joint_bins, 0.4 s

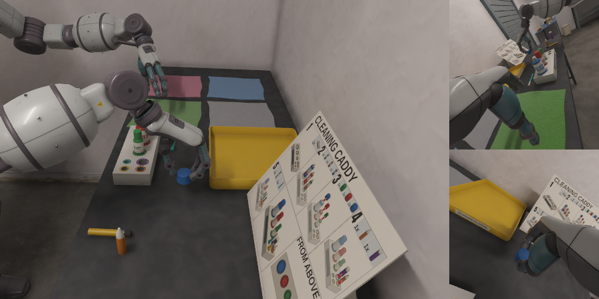R joints 55 27 -36 88 23 -74 34, 832 -179 100, 2 1 -100, 100 -2 2, 29, tips 21 31 153, 30 81 155, 6 80 155. L joints 34 43 -12 92 86 -68 -54, 684 320 97, 14 -22 -97, -48 84 -26, 119, tips 21 14 152, 30 -130 154, 6 -130 154. Torso joints 528. Base. Camera 881 -876 611, 6 84 -54, 100 -3 6

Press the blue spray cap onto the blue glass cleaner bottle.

132 121 122 148 121 106 142 30 128 127 128 128 128 128 128 128 128 128 128 128 128 128 128 128 255 128 128 128 128 128 128 128 128 128 128 128 128 128
